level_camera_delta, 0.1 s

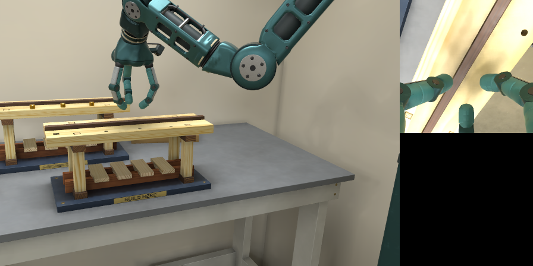R -156 198 908, -3 100 5, 40 6 -92, 36, tips 0 -26 152, 23 13 152, -22 13 152. Base. Camera 425, 1 28 96, 100 -5 0

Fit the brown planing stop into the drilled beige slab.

R500500500500500500501i500500500m500500500 B504500499
